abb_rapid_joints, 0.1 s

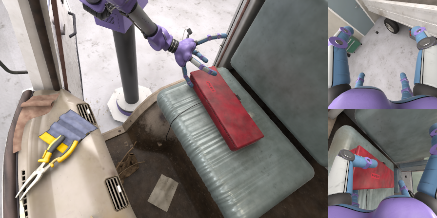R joints -21 146 140 3 -53 -131, 605 -264 145, 92 16 -34, 30 -86 41, 109, tips 0 -31 163, 140 0 161, 0 97 179, -138 -4 161. L joints 52 95 103 -147 114 -87, 472 684 491, 73 42 -54, 57 -80 15, 195, tips 0 110 179, 110 0 179, 0 -110 179, -110 0 179. Camera 580 -965 817, -11 49 -86, 93 35 8
T_ROB_R: MoveAbsJ [-20.8,146.5,140.2,2.8,-53.5,-131.0], vmax, fine, tool0;
T_ROB_R: g_MoveTo 109.0;
T_ROB_R: Set_thumb [0.0,-31.3,162.9];
T_ROB_R: Set_index [139.9,0.0,160.6];
T_ROB_R: Set_middle [0.0,97.3,179.0];
T_ROB_R: Set_ring [-138.1,-4.1,161.5];
T_ROB_L: MoveAbsJ [52.4,95.3,102.9,-147.0,114.4,-87.5], vmax, fine, tool0;
T_ROB_L: g_MoveTo 195.4;
T_ROB_L: Set_thumb [0.0,109.8,178.8];
T_ROB_L: Set_index [109.9,0.0,178.8];
T_ROB_L: Set_middle [0.0,-109.9,178.8];
T_ROB_L: Set_ring [-109.9,0.0,178.8];

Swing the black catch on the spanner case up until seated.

T_ROB_R: MoveAbsJ [-20.9,145.8,140.2,2.4,-53.7,-131.1], vmax, fine, tool0;
T_ROB_R: g_MoveTo 108.6;
T_ROB_R: Set_thumb [0.0,-31.1,162.7];
T_ROB_R: Set_index [140.1,0.0,160.4];
T_ROB_R: Set_ring [-138.1,3.9,161.5];
T_ROB_L: MoveAbsJ [52.1,95.6,102.9,-146.4,114.0,-87.1], vmax, fine, tool0;
